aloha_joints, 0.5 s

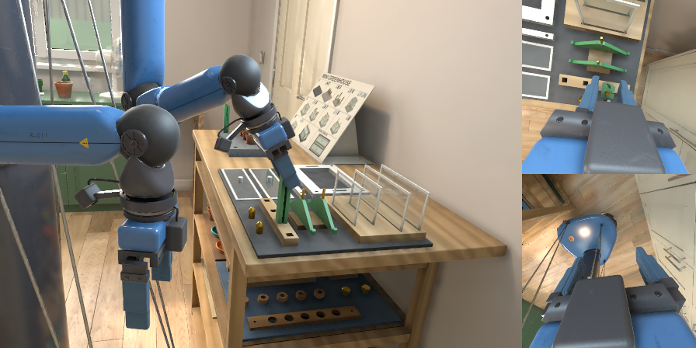R joints 7 -34 131 0 -96 -7, 225 -235 45, 0 0 -100, 0 -100 0, 94. L joints -39 -8 122 -24 -95 50, 411 66 126, 48 15 -87, 30 -96 0, 37. Torso joints 831. Base. Camera 374 -694 393, -2 94 -33, 100 5 8
[-0.680, -0.146, 2.129, -0.427, -1.664, 0.870, 0.39, 0.129, -0.598, 2.280, -0.001, -1.681, -0.130, 1.00, 0.831, 0.000, 0.000, 0.000]

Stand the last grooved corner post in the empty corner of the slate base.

[-0.656, -0.158, 2.034, -0.417, -1.555, 0.894, 0.39, 0.129, -0.599, 2.280, -0.001, -1.681, -0.130, 1.00, 0.831, 0.000, 0.000, 0.000]
